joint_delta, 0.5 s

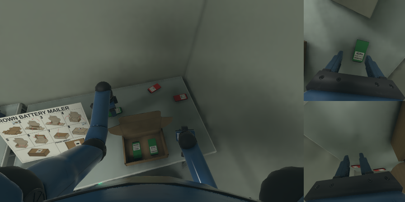R joints -16 -21 113 -18 -63 17, 412 -185 82, 53 -14 -84, 0 99 -17, 31. L joints 4 20 72 -1 -93 -69, 558 251 77, 0 1 -100, 91 41 1, 68. Torso joints 826. Base. Head 0 57. Camera 100 0 898, 54 0 -84, 0 -100 0

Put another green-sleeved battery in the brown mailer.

R500501499500500500500 L504548395505557471500 B500500500 E500500
